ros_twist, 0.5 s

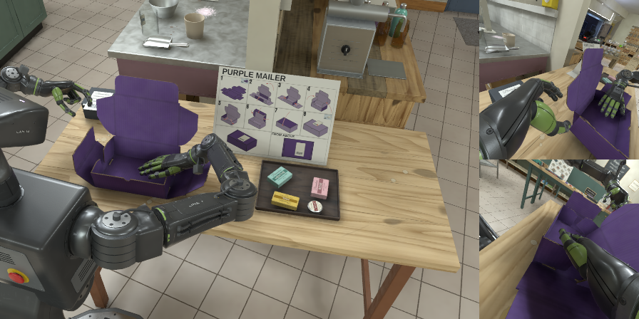R 471 -127 6, -18 18 -97, -7 98 20, 29, tips 55 104 74, 26 141 100, 4 153 102, -18 145 97, -40 123 85. L 571 224 166, -24 -76 -60, -92 37 -10, 53, tips 15 -13 125, 24 -81 125, 7 -81 125, -10 -40 66, -22 -39 60. Base. Camera -376 -567 1051, 70 17 -70, 28 -96 5

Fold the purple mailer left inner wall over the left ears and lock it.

right_twist: {linear: {x: 0.000, y: 0.000, z: 0.000}, angular: {x: 0.00, y: 0.00, z: 0.00}}
right_gripper: {position: 0.028}
right_thumb: {thumb_x: -0.003, thumb_y: 0.003, thumb_z: 0.001}
right_index: {index_x: 0.000, index_y: 0.000, index_z: 0.000}
right_middle: {middle_x: 0.000, middle_y: 0.000, middle_z: 0.000}
right_ring: {ring_x: 0.000, ring_y: 0.000, ring_z: 0.000}
right_little: {little_x: 0.000, little_y: 0.000, little_z: 0.000}
left_twist: {linear: {x: 0.014, y: 0.004, z: -0.008}, angular: {x: -0.05, y: 0.04, z: 0.07}}
left_gripper: {position: 0.052}
left_thumb: {thumb_x: 0.000, thumb_y: 0.000, thumb_z: 0.000}
left_index: {index_x: 0.000, index_y: 0.000, index_z: 0.000}
left_middle: {middle_x: 0.000, middle_y: 0.000, middle_z: 0.000}
left_ring: {ring_x: 0.000, ring_y: 0.000, ring_z: 0.000}
left_little: {little_x: 0.000, little_y: 0.000, little_z: 0.000}
cmd_vel: {linear: {x: 0.000, y: 0.000}, angular: {z: 0.000}}
